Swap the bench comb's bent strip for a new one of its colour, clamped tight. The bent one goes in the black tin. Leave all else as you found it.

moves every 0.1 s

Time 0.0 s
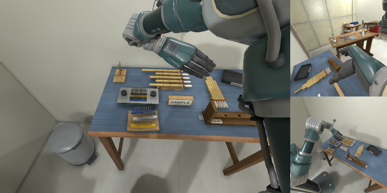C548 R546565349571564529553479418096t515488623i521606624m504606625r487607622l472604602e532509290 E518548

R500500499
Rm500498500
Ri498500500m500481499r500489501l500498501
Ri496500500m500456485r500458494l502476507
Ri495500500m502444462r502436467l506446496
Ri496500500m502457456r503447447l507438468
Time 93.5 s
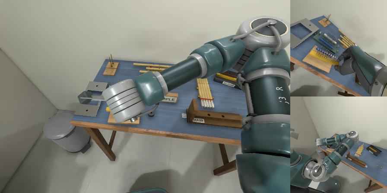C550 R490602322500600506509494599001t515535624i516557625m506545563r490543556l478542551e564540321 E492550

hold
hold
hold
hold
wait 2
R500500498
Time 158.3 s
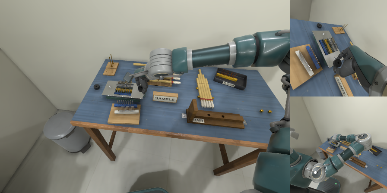C550 R497610354501600499452501588013t516527624i518567625m507545563r490542556l478542551e586536309 E492550

R483498530
R489498520
R495499508
hold
hold
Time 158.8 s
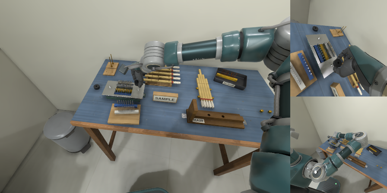C550 R494610361500600500452501588013t516527624i518567625m507545563r490542556l478542551e580536313 E492550

hold
R499500499
R499502499
R500504499t504527491r500501499
R500506499
R500506499
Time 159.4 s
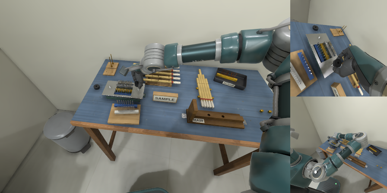C550 R494612361500600500453500588013t518527624i518567625m507545563r490543556l478542551e580537313 E492550

R500505499
R499505499
R499506499
R499506499
R500506499
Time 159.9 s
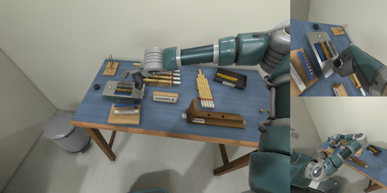C550 R494615361500600500452500588013t519527624i518567625m507545563r490543556l478542551e580539314 E492550

R500505499
R500505499
R500504500
R499503500
R498501499
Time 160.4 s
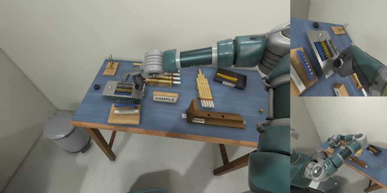C550 R494617362500600500452500588013t519527624i518567625m507545563r490543556l478542551e580540314 E492550

R498501498t500526490
hold
R499501498
R500501497
hold
